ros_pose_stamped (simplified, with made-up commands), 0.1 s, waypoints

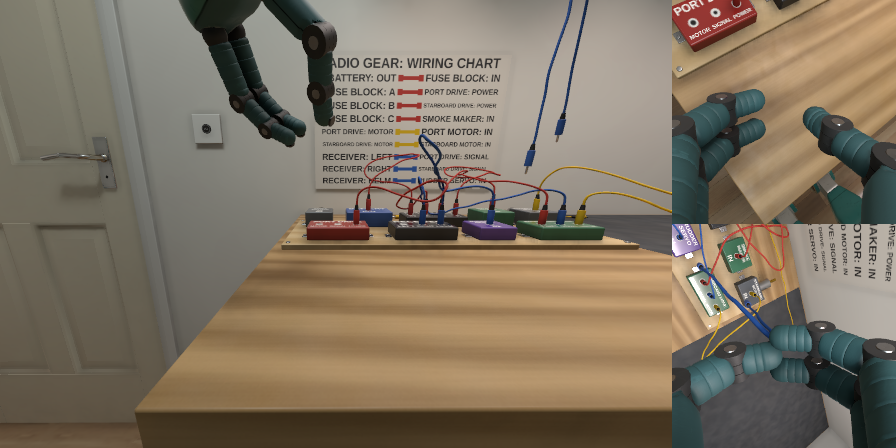R 580 -358 425, 53 -14 -84, 82 -19 54, 0, tips 0 -10 129, 12 0 130, -12 -2 129. L 426 32 177, 33 -47 -82, -58 -78 22, 26, tips 0 22 146, 12 -21 147, -12 -21 147. Base. Head 0 13. Camera 191 1 124, 98 0 -22, 0 -100 0
right_pose: {position: {x: 0.5801, y: -0.3585, z: 0.4250}, orientation: {x: 0.754, y: 0.593, z: 0.171, w: 0.226}}
right_gripper: {position: 0.0000}
right_thumb: {thumb_x: 0.0000, thumb_y: -0.0099, thumb_z: 0.1287}
right_index: {index_x: 0.0115, index_y: -0.0003, index_z: 0.1301}
right_middle: {middle_x: -0.0115, middle_y: -0.0018, middle_z: 0.1292}
left_pose: {position: {x: 0.4261, y: 0.0324, z: 0.1772}, orientation: {x: 0.915, y: -0.270, z: 0.234, w: 0.187}}
left_gripper: {position: 0.0259}
left_thumb: {thumb_x: 0.0000, thumb_y: 0.0221, thumb_z: 0.1456}
left_index: {index_x: 0.0115, index_y: -0.0211, index_z: 0.1466}
left_middle: {middle_x: -0.0115, middle_y: -0.0207, middle_z: 0.1468}
base: {forward: 0.0000, left: 0.0000, turn_left: 0.000}
head: {pan: 0.000, tilt: 0.219}

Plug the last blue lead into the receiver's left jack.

right_pose: {position: {x: 0.5667, y: -0.3048, z: 0.4218}, orientation: {x: 0.750, y: 0.607, z: 0.175, w: 0.195}}
right_gripper: {position: 0.0005}
right_thumb: {thumb_x: 0.0000, thumb_y: -0.0077, thumb_z: 0.1273}
right_index: {index_x: 0.0115, index_y: -0.0030, index_z: 0.1286}
right_middle: {middle_x: -0.0115, middle_y: -0.0031, middle_z: 0.1286}
left_pose: {position: {x: 0.4503, y: 0.0719, z: 0.1524}, orientation: {x: 0.916, y: -0.268, z: 0.236, w: 0.183}}
left_gripper: {position: 0.0260}
left_thumb: {thumb_x: 0.0000, thumb_y: 0.0222, thumb_z: 0.1456}
left_index: {index_x: 0.0115, index_y: -0.0213, index_z: 0.1465}
left_middle: {middle_x: -0.0115, middle_y: -0.0205, middle_z: 0.1467}
base: {forward: 0.0001, left: -0.0001, turn_left: 0.000}
head: {pan: -0.006, tilt: 0.217}
